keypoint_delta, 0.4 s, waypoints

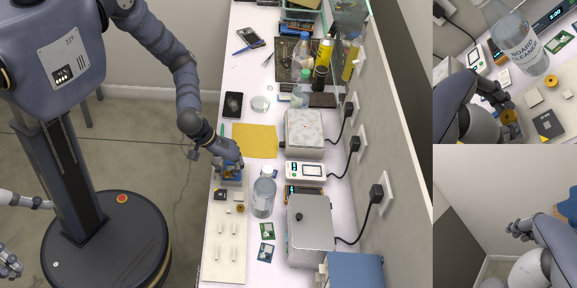R -290 597 350, 83 54 -13, -13 -3 -99, 96, tips 15 -12 123, 21 106 124, 4 106 125, -13 107 122, -28 104 102. L 36 1011 808, 0 100 0, -100 0 7, 17, tips 15 -31 124, 24 -62 125, 6 -64 125, -10 -43 56, -22 -41 51. Base. Camera 1097, 0 74 68, 100 -1 0

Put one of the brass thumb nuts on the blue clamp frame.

R500500500 L516502557517500488482500513t502487496i499508498m500506498r500501500l501500500 B500500500
